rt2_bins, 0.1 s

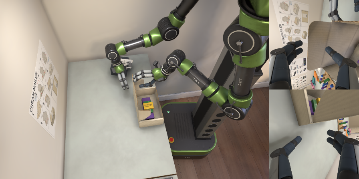R 509 6 101, -34 70 -63, 0 67 74, 69, tips 0 -44 145, 12 43 146, -12 43 146. L 430 102 276, 91 14 -39, -39 -6 -92, 62, tips 0 40 145, 12 -39 147, -12 -39 147. Base. Camera 441 736 1180, 1 -55 -84, -100 0 -1

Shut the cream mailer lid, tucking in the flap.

0 126 135 126 131 130 126 114 128 128 128 128 128 128 128 128 128 129 129 128 128 128 128 128 128 128 128 128 128 128 128 128 128 128 128 128
